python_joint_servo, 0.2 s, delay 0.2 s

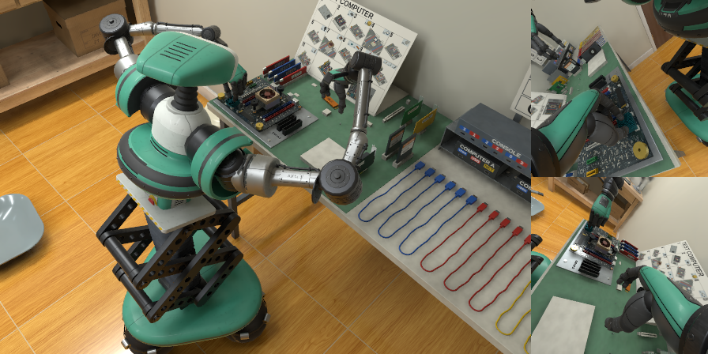R joints 125 65 -79 100 124 -84 -33, 492 -204 1031, 0 0 -100, 25 97 0, 70, tips 15 4 124, 23 89 125, 7 89 125, -10 41 67, -21 39 60. L joints -28 102 56 134 128 -61 -41, 371 148 902, 0 -3 -100, -3 100 -3, 5, tips 15 -31 125, 16 -59 125, 7 -44 74, -10 -40 66, -21 -40 59. Torso joints 127. Base. Camera -412 -952 1964, 43 51 -74, 76 -65 -1
right.servo_j([2.181, 1.126, -1.384, 1.747, 2.167, -1.469, -0.568])
right.gripper.move(0.070)
right.move_thumb(0.015, 0.004, 0.124)
right.move_index(0.023, 0.089, 0.125)
right.move_middle(0.007, 0.089, 0.125)
right.move_ring(-0.010, 0.041, 0.067)
right.move_little(-0.021, 0.039, 0.060)
left.servo_j([-0.490, 1.776, 0.980, 2.331, 2.228, -1.065, -0.723])
left.gripper.move(0.005)
left.move_thumb(0.015, -0.031, 0.125)
left.move_index(0.016, -0.059, 0.125)
left.move_middle(0.007, -0.044, 0.074)
left.move_ring(-0.010, -0.040, 0.066)
left.move_little(-0.021, -0.040, 0.059)
torso.move(0.127)
base.move(0.000, 0.000, 0.000)

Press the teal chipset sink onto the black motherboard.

right.servo_j([2.181, 1.122, -1.385, 1.741, 2.167, -1.471, -0.570])
right.move_index(0.023, 0.090, 0.125)
right.move_middle(0.006, 0.090, 0.125)
right.move_ring(-0.010, 0.041, 0.066)
left.servo_j([-0.505, 1.777, 0.963, 2.331, 2.213, -1.051, -0.735])
left.gripper.move(0.003)
left.move_thumb(0.014, -0.036, 0.124)
left.move_index(0.015, -0.063, 0.126)
left.move_ring(-0.010, -0.040, 0.065)
left.move_little(-0.021, -0.039, 0.059)
torso.move(0.126)
